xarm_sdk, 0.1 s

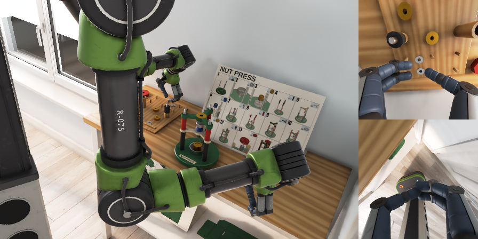R 422 -254 120, 0 0 -100, -28 -96 0, 0, tips 0 -4 128, 12 4 130, -12 5 130. L 563 434 62, -1 -1 -100, -22 98 -1, 22, tips 0 20 129, 12 -19 131, -12 -19 131. Base. Camera -88 -629 770, 47 70 -55, 85 -52 7
right.set_servo_cartesian([422.0, -254.5, 119.6, -179.8, -0.2, -16.5])
right.set_gripper_position(0)
right.move_thumb(0.0, -4.2, 128.1)
right.move_index(11.5, 3.8, 130.4)
right.move_middle(-11.5, 5.4, 130.4)
left.set_servo_cartesian([562.7, 434.1, 62.1, -179.7, -0.4, -167.5])
left.set_gripper_position(147)
left.move_thumb(0.0, 20.3, 129.2)
left.move_index(11.5, -18.7, 130.9)
left.move_middle(-11.5, -18.6, 130.9)
base.move(0.0, 0.0, 0.0)

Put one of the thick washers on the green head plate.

right.set_servo_cartesian([421.8, -254.6, 119.6, -179.7, -0.1, -16.5])
right.move_thumb(0.0, -3.8, 128.1)
right.move_index(11.5, 3.6, 129.6)
right.move_middle(-11.5, 4.8, 130.1)
left.set_servo_cartesian([563.2, 435.3, 51.9, -180.1, -0.1, -167.2])
left.move_thumb(0.0, 20.0, 129.6)
left.move_index(11.5, -18.7, 131.0)
left.move_middle(-11.5, -18.7, 131.0)
